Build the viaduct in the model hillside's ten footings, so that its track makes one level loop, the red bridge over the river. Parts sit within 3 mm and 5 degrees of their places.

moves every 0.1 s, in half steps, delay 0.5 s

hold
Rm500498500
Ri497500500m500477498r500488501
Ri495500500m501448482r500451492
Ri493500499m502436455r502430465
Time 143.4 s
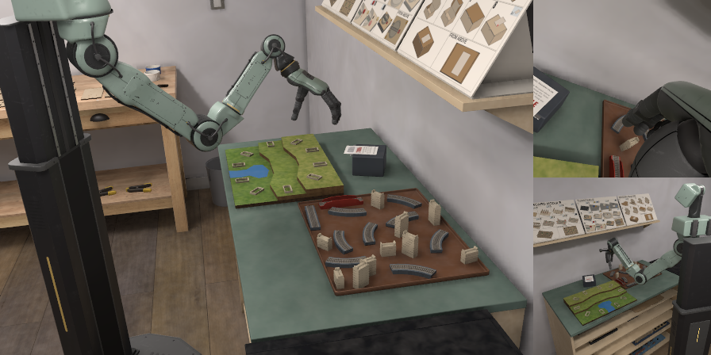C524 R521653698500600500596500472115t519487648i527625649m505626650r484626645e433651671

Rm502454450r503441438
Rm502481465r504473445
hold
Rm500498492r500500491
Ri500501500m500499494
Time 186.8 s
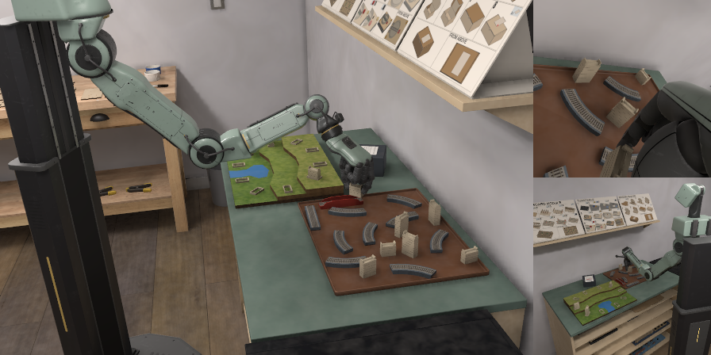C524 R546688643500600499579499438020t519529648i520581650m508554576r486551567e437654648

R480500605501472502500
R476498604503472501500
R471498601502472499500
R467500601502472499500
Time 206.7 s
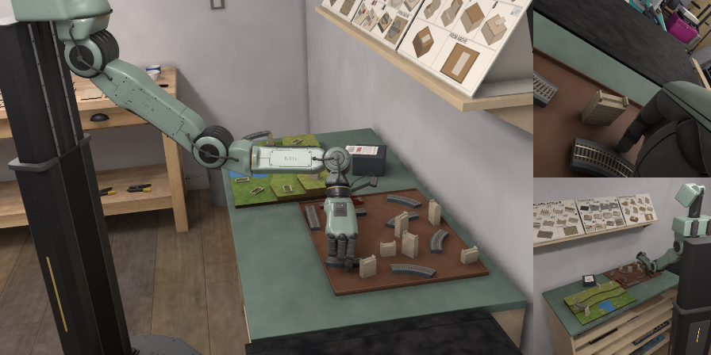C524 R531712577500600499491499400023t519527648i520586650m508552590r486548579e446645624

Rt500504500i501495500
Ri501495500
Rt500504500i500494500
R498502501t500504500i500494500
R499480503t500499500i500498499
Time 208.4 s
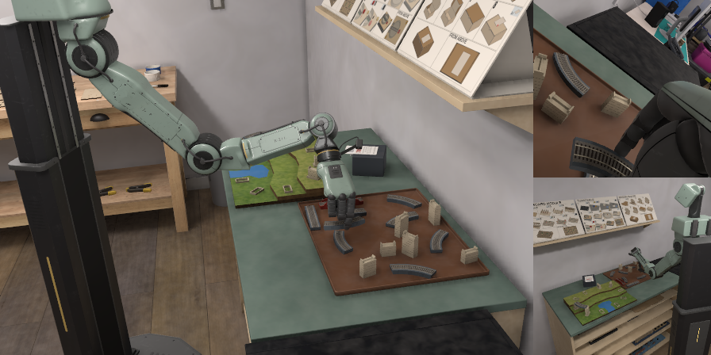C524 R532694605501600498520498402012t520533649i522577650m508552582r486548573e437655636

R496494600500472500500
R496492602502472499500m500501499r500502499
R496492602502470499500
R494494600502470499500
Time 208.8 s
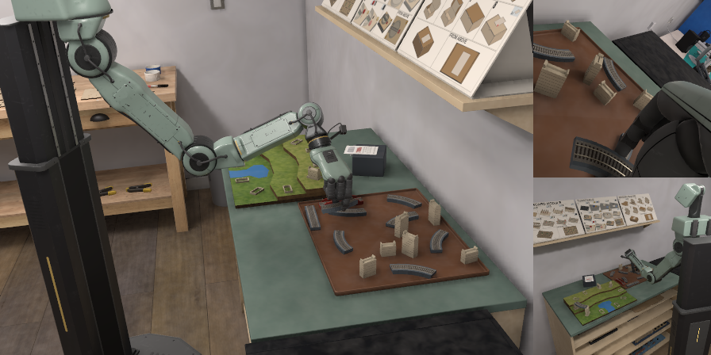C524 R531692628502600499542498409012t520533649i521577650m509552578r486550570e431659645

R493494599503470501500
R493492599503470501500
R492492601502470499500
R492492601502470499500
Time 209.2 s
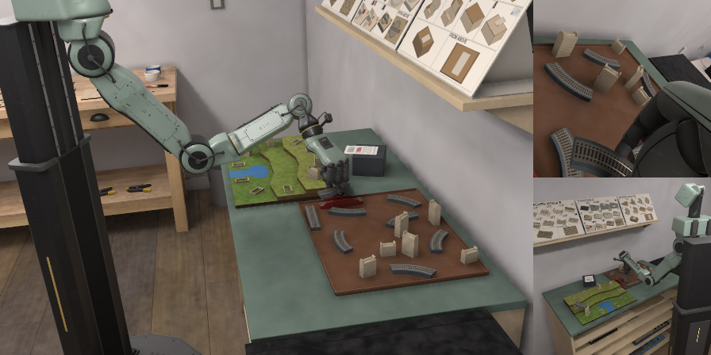C524 R530691650502600499561498421013t520533649i521577650m509554576r486552567e428661652

R491492599502470499500
R489494600500470500500
R489496598500470500500
R491498591502474499500
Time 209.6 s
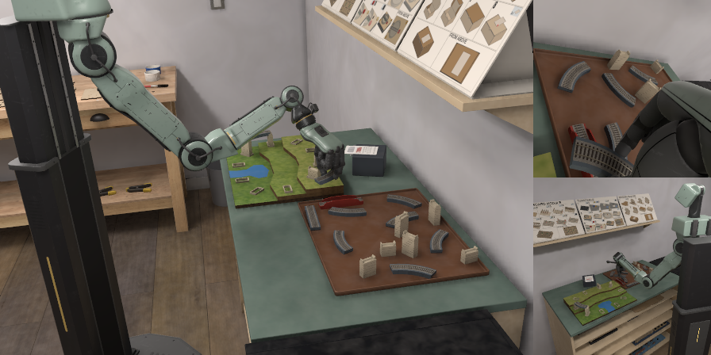C524 R529689673502600500578499437013t520533649i521577650m509554576r486552567e425661659

R491504578502476499500
R493514559502482499500
R495520537502488499500
R497514516
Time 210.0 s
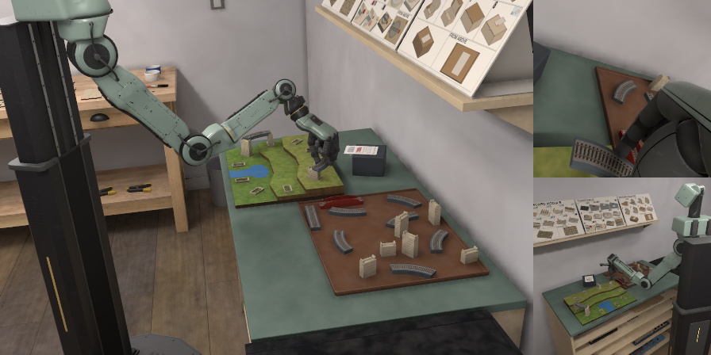C524 R526688696502600500590498457013t520533649i521577650m509554576r486552567e424659666

R499504504
hold
hold
R502508499503498503500
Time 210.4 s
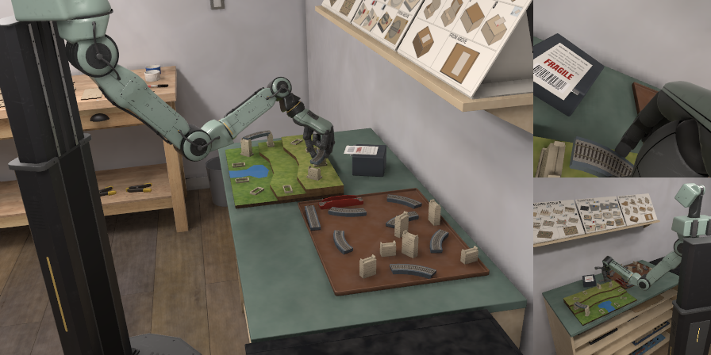C524 R525691709502600500596498470013t520533649i521577650m509554576r486552567e423658670

R502516499502496506500
R501516497
R501512497
R500506500
hold
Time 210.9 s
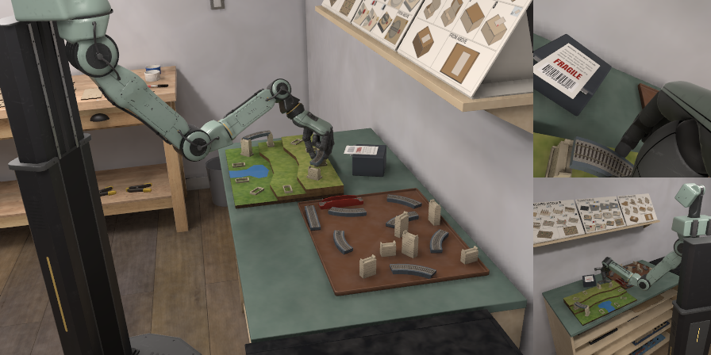C524 R525691710502600501596499471013t520533649i521577650m509554576r486552567e423658670

hold
hold
R499502498t501507499i501494499
Rt500501500i500499500
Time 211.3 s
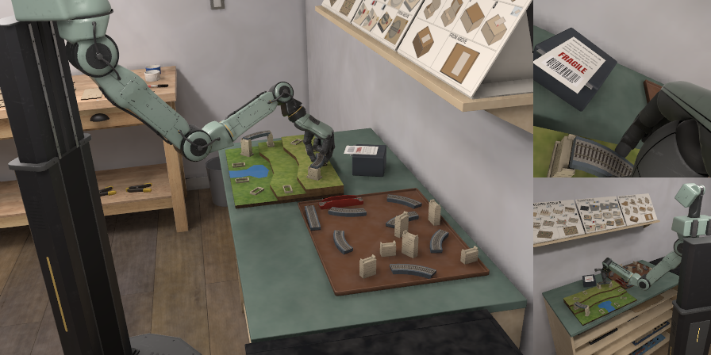C524 R525695710499600502596501473013t520533649i521577650m509554576r486552567e424658670

Rt500499500i500501500
R500502500
Rt500499500i500501500
R500498500t500499500
R500492500t500495500i499505500m500500501r500500501
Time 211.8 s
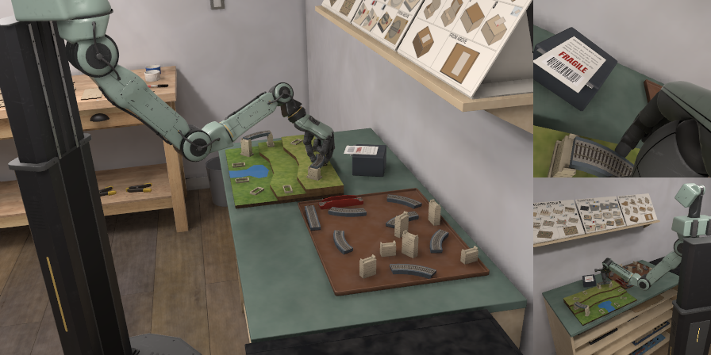C524 R525695710500600502596501473014t520533649i521578651m509554576r486552567e423659670

R500486500t500492500i499509500m500499506r500498505
R498470494502500499500t500491500i499510500m500498509r500499506
R499458484503502497500t500495500m500498509r500499506
R496466453505510490500m499500507r500499506
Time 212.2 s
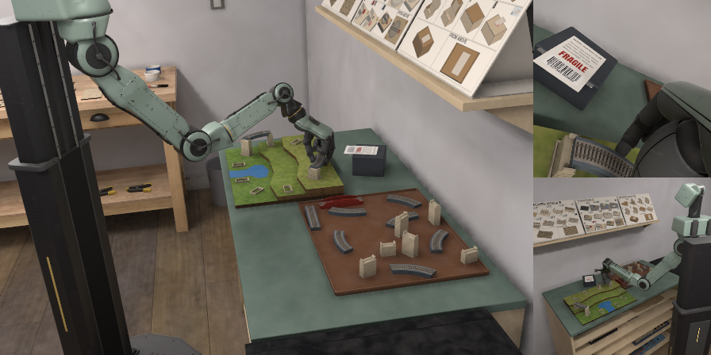C524 R525695710499600502596501473016t519531649i521579651m509554576r486552567e423659670

R492482421507516483500i500501499m499501505r500498505
R489498405509518481500m500500503r500498504
R487510399508518479500m500500502
R487518399505520477500
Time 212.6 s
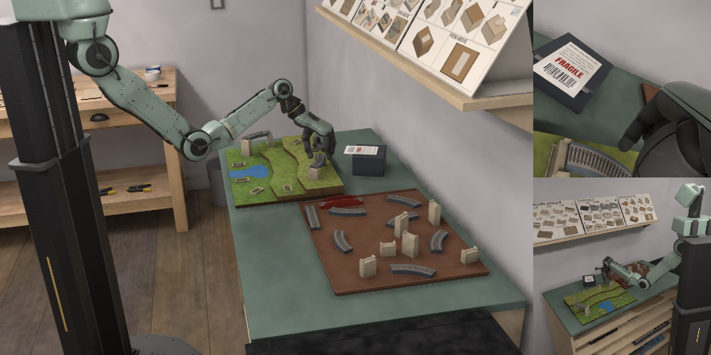C524 R525689708501600503596500472029t519522649i519589651m509552584r486551573e424659669

R488522401505520475500r500500501
R487522404505518475500
R485522404503516476500
R487522412502514479500
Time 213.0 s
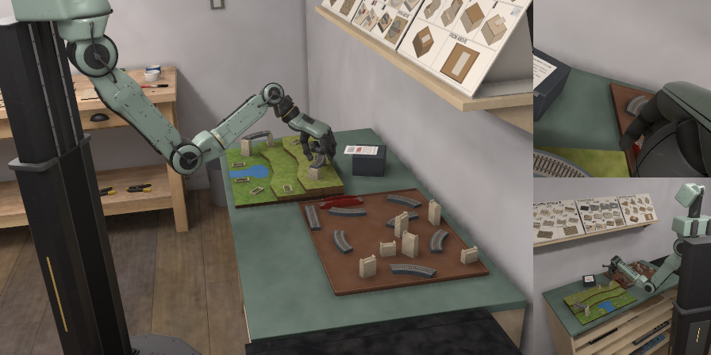C524 R523687689516598508591489460030t519522649i520590650m508552589r486548579e413668658

R489520424502514480500
R491516438501512483500
R492512454500508487500
R495508476
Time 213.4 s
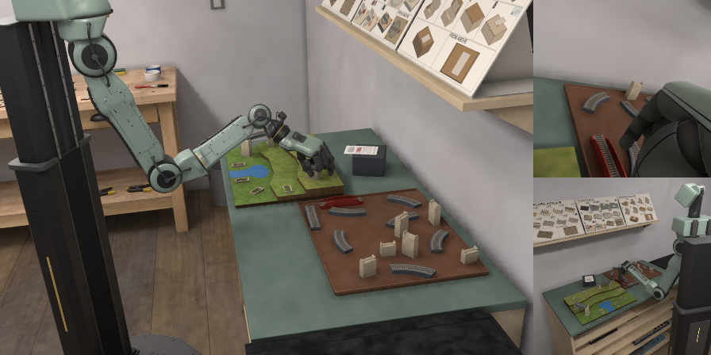C524 R521691667535593509581475447030t519522649i520591650m508552590r486548580e398675647

R498502492
hold
R500500500
hold
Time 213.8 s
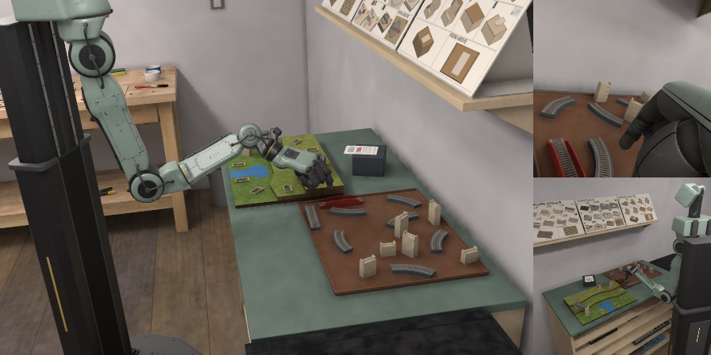C524 R520695653547588507573466440030t519522649i520591650m508552590r486548580e388678642

B500500494
B500500483
B500500470
R501500497 B500500460
R501500496 B500500452
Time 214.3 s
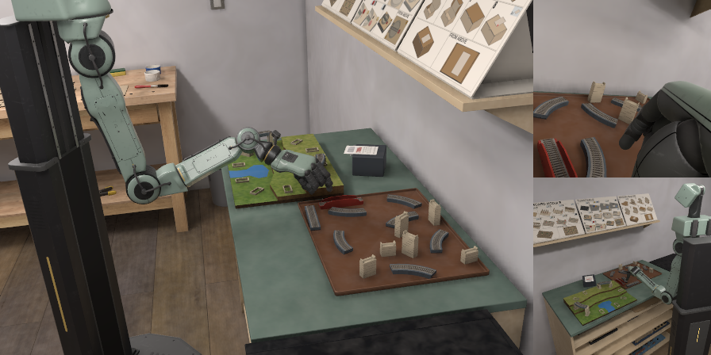C524 R519695652547588506572466440030t519522649i520591650m508552590r486548580e388678642

B500500446
B500500442
B500500441
B500500443
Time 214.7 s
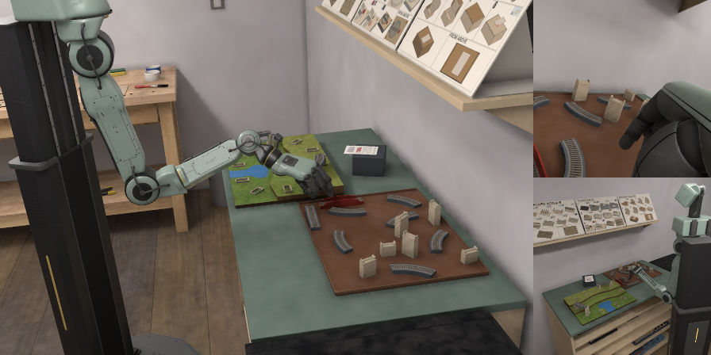C524 R520695638548588502567466434030t519522649i520591650m508552590r486548580e387678639

B500500447
B500500454
B500500462
B500500473
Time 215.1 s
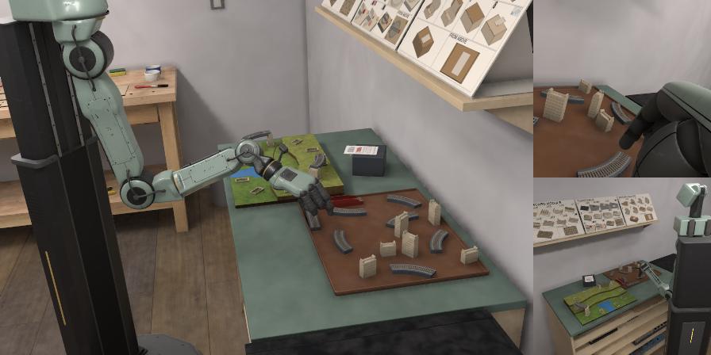C524 R516695608547588494555466424030t519522649i520591650m508552590r486548580e386678633

R501500502 B500500484
R501500504 B502500493
B509500489
B519500476
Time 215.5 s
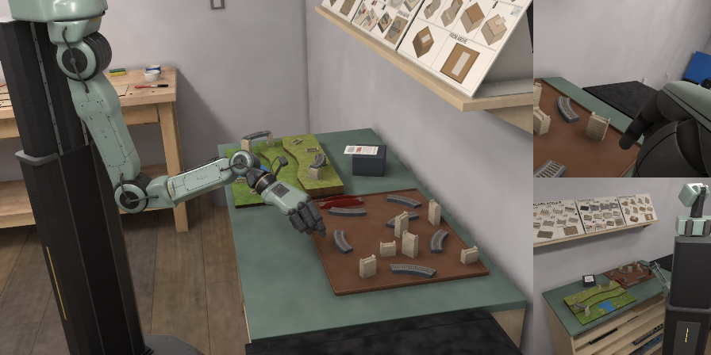C524 R509695584546588488543466416030t519522649i520591650m508552590r486548580e384678627

R502502493 B529499462
R503504491500500500500 B536498453
B540498449
B539498451
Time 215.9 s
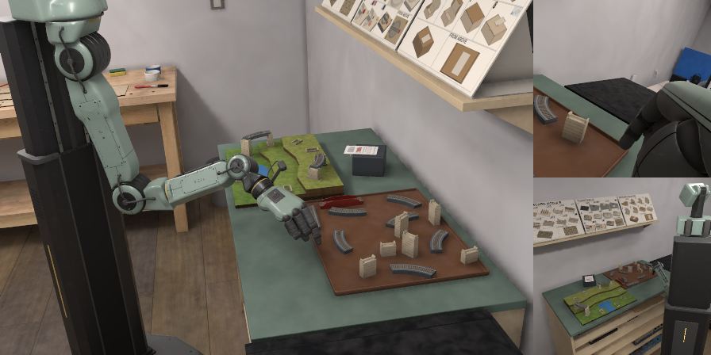C524 R508695578545588485539465415030t519522649i520591650m508552590r486548580e385678625

B534499456
B527499466
B517500478
R499498504 B506500493
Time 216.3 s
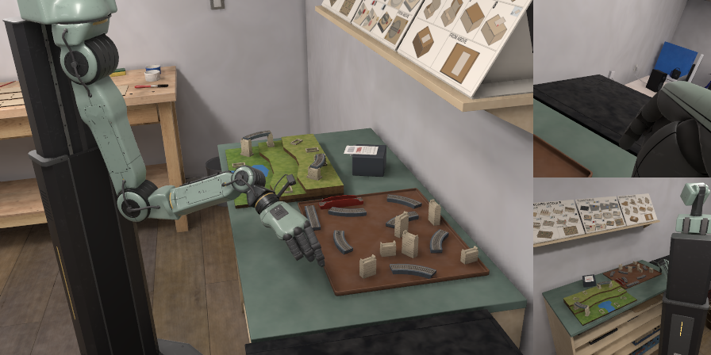C524 R508695545543588479527465410030t519522649i520591650m508552590r486548580e393678610

B501500505
B500500514
B501500523
R502502499 B502500530
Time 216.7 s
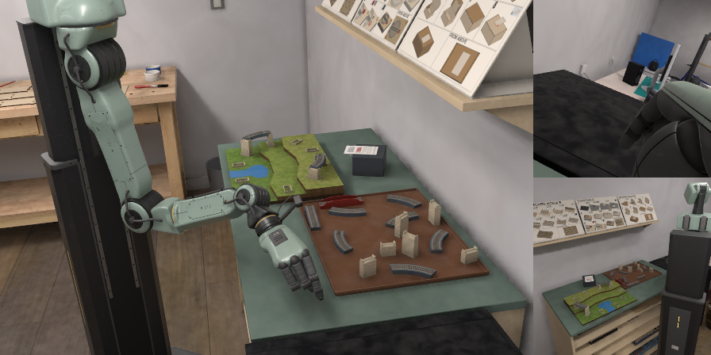C524 R506695520540588475517466408030t519522649i520591650m508552590r486548580e397678597

B503500537
R501500502 B504500544
R501498504 B504500550
B504500555
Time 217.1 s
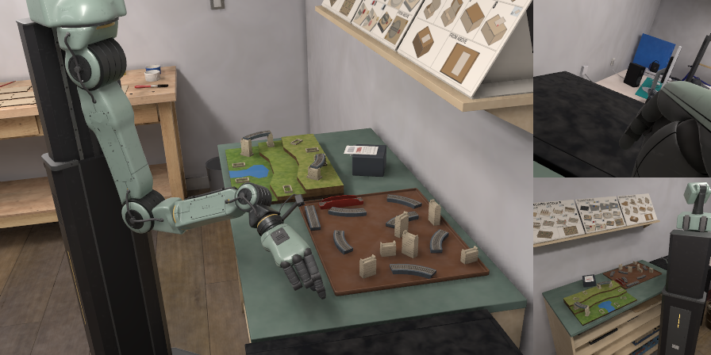C524 R509695526542588476521465409030t519522649i520591650m508552590r486548580e399678598

B504500559
B505500562
B505500564
B505500565
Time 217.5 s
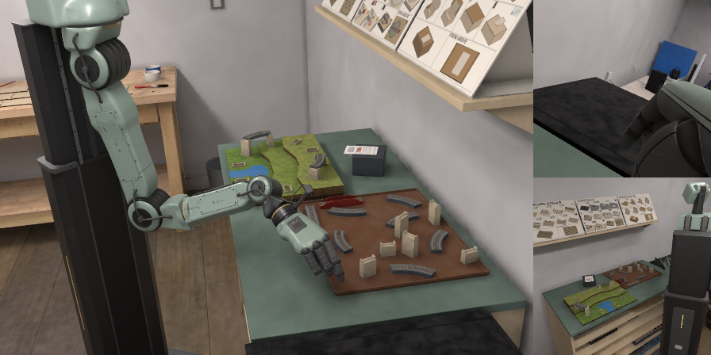C524 R522695544544588482533465412030t519522649i520591650m508552590r486548580e402678601

B505500565
B505500564
R500500500 B505500561
B504500557
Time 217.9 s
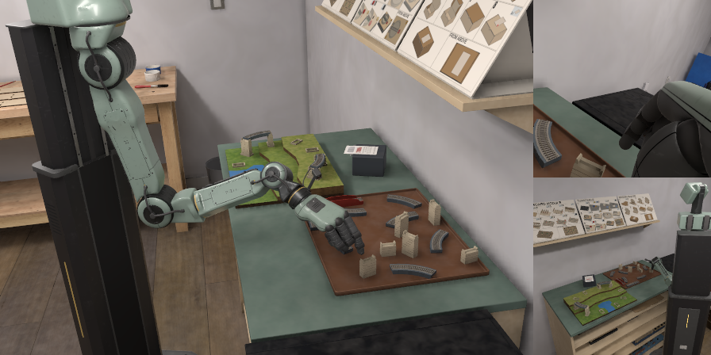C524 R535695573547588490549465420030t519522649i520591650m508552590r486548580e407678606

B504500553
B504500548
B504500542
R499500498 B503500534
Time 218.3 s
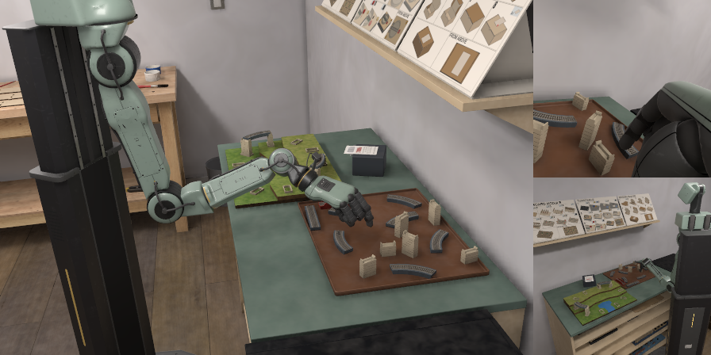C524 R543695605548588500564465431030t519522649i520591650m508552590r486548580e411678612

B502500527
R499500498 B501500519
B501500511
R501500497
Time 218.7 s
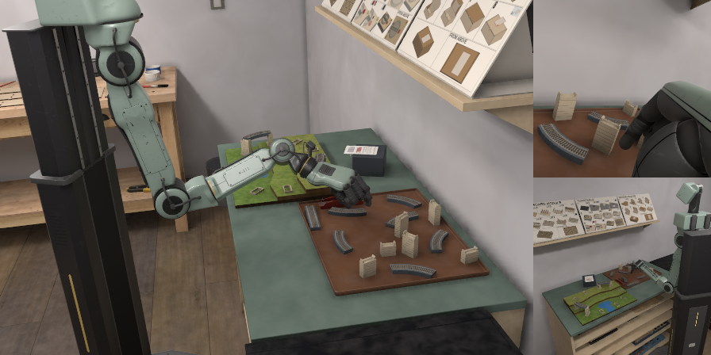C524 R545695630547588507573465442030t519522649i520591650m508552590r486548580e413678617

R501500497
hold
hold
hold
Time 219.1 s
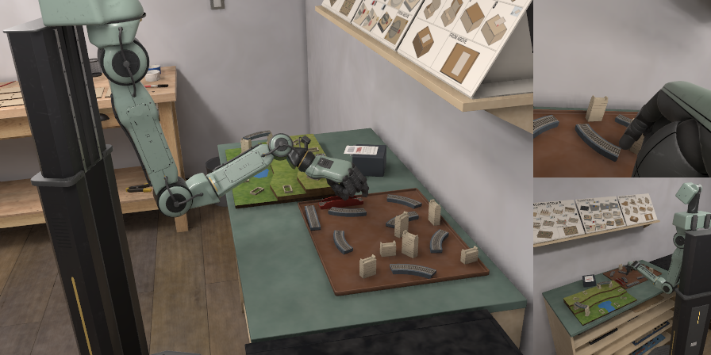C524 R544695640547588510577465446030t519522649i520591650m508552590r486548580e414678619

R512496479499504504500
R529494458499510511500
R540492439499514517500
R546490427498518521500
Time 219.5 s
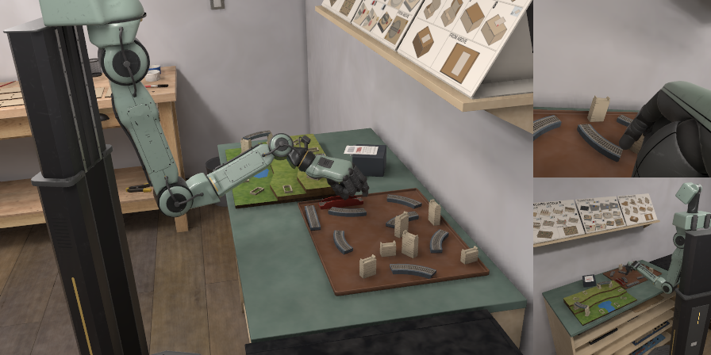C524 R544695640547588510577465446030t519522649i520591650m508552590r486548580e414678619

R550486419496518522500
R551486415496518522500
R551486415499518523500
R551488415499516523500
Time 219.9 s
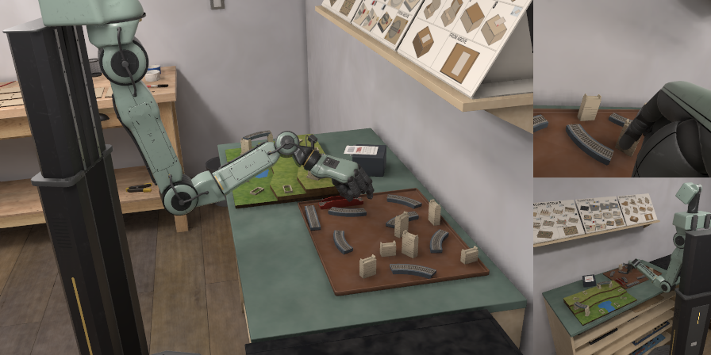C524 R549694631541591507576471441030t519522649i520591650m508552590r486548580e421677620

R550488413499516523500
R548490414501516523500
R544494421500514521500
R539500429499512517500
